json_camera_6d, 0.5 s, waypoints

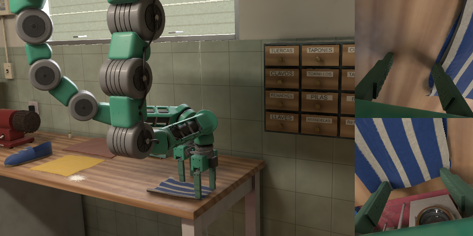R 100 257 1519, 4 98 20, 54 -19 82, 92. L 41 233 1677, 6 98 20, -54 20 -82, 69. Base. Camera 579, -5 -98 -20
{"right": {"position": [0.100, 0.257, 1.519], "rotation": [-0.840, -0.072, 0.538, 0.541, -0.190, 0.819], "gripper": 0.092}, "left": {"position": [0.041, 0.233, 1.677], "rotation": [0.839, 0.061, -0.541, -0.541, 0.198, -0.817], "gripper": 0.069}, "base": [0.000, 0.000, 0.000]}

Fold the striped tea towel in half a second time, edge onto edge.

{"right": {"position": [0.099, 0.261, 1.518], "rotation": [-0.839, -0.069, 0.539, 0.542, -0.179, 0.821], "gripper": 0.093}, "left": {"position": [0.031, 0.209, 1.679], "rotation": [0.838, 0.065, -0.541, -0.542, 0.201, -0.816], "gripper": 0.070}, "base": [0.000, 0.000, 0.000]}
